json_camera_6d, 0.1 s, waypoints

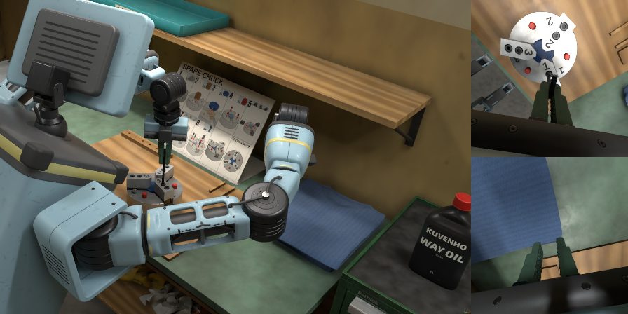R 120 83 1343, -11 86 50, -65 32 -69, 22. L -193 5 1352, -12 84 52, 99 7 11, 6. Base. Camera 893, 11 -86 -50
{"right": {"position": [0.120, 0.083, 1.343], "rotation": [0.754, 0.397, -0.522, -0.647, 0.317, -0.693], "gripper": 0.022}, "left": {"position": [-0.193, 0.005, 1.352], "rotation": [-0.057, -0.532, 0.845, 0.991, 0.073, 0.113], "gripper": 0.006}, "base": [0.000, 0.000, 0.000]}

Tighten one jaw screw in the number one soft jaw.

{"right": {"position": [0.120, 0.084, 1.343], "rotation": [0.753, 0.403, -0.519, -0.648, 0.319, -0.692], "gripper": 0.022}, "left": {"position": [-0.193, 0.005, 1.353], "rotation": [-0.113, -0.535, 0.837, 0.986, 0.043, 0.161], "gripper": 0.000}, "base": [0.000, 0.000, 0.000]}
